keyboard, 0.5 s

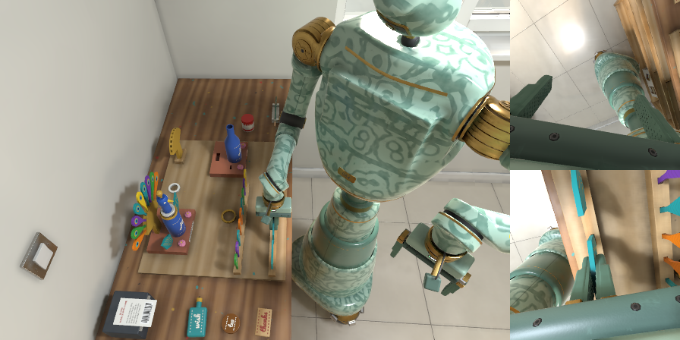R 10 1029 534, -2 98 -18, -100 0 7, 5. L 321 740 269, 0 100 0, -70 0 71, 110. Base. Camera 1126, -4 80 60, 100 5 0

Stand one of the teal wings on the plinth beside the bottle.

R> d16 r57 w55 k1
